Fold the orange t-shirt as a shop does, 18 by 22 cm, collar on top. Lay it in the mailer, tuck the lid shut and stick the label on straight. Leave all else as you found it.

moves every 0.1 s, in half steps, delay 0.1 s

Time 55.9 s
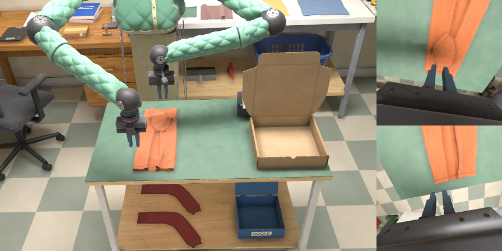C538 R433758545499600501600501499016e339667626 L458756624499600501400499501016e577679653

B510446500
B509449499
B507459500
B505472500
B503486499
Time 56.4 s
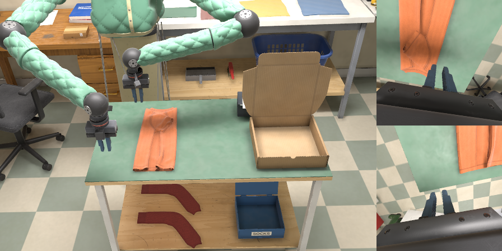C538 R409758541500600501600500500016e318667621 L434756620500600501400500501016e556679651

hold
hold
hold
hold
hold
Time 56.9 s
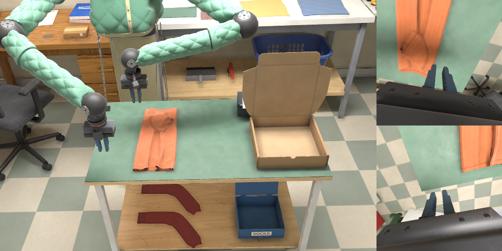C538 R409757541499600500600501499016e316667621 L434756620499600501400499501016e554679650

R492498511501504498526 L499498504500496500526
R493496524500508497500 L509498509502492501500
R492496536500512497500 L518498513500488503500
R491496548501516496500 L523496516500486503500
R489498558502522494500 L528498519502482504500
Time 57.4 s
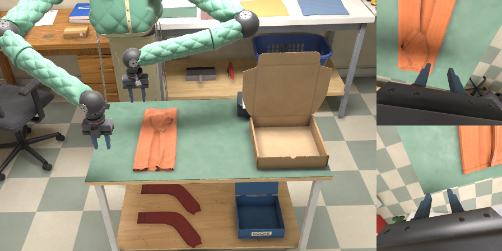C538 R407757547502600501600498491042e310667623 L437756622498600501400498493042e558679653

R486500568502528494500 L530500521502476504500
R487502578503532492500 L533502523502472504500
R490502588503534492500 L538504526504470505500
R491502589503536492500 L539506528504468505500
R495504591504538491500e457510519 L541508529503466507500
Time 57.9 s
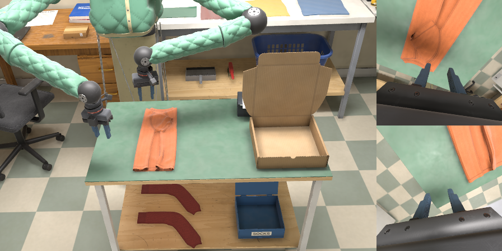C538 R405758568508600501592493462042e294668629 L447758628493600503405494468042e569681665

R497506588502536490500e459512520 L538510526503468507500
R499506589502536490500 L538512526504468505500
R501506589506536492500 L532510525504468505500
R504508588509536491500 L532512525504468505500
R511508588509536491500 L532512525503468507500
